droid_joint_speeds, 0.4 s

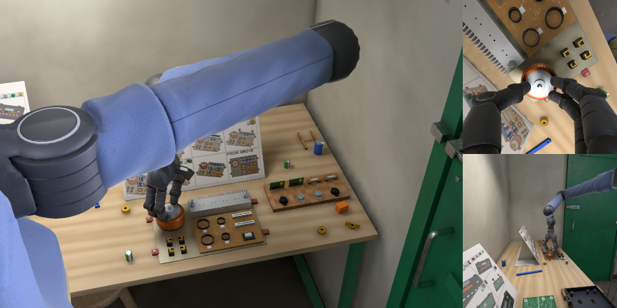R joints 89 71 -120 124 -64 -17 3, 498 -443 64, -1 -1 -100, -73 68 0, 34, tips 0 -29 176, 15 29 177, -15 28 177. Torso joints 832. Base. Camera -593 -312 1180, 73 -21 -65, -28 -96 -1

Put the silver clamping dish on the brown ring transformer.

[0.07, 0.11, 0.05, 0.06, -0.11, 0.04, -0.05, 0.64, 0.000, -0.008, 0.000, 0.000, 0.008, -0.001, 0.000, 0.008, -0.001, 0.000, 0.000, 0.000, 0.000]
